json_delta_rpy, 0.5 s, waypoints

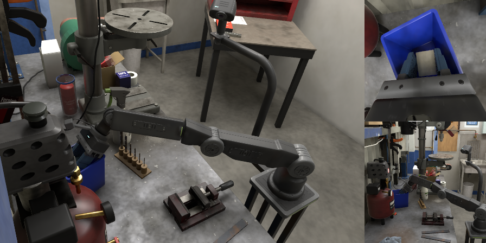R 651 -344 127, 69 6 -72, 8 -100 0, 40. Camera 778 350 839, -47 -63 -62, -85 52 11

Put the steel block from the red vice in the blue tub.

{"arm": {"position": {"x": -0.7, "y": -0.2, "z": 1.9}, "rotation": {"roll": 0.0, "pitch": -0.2, "yaw": -0.1}, "grip": 0.53}}
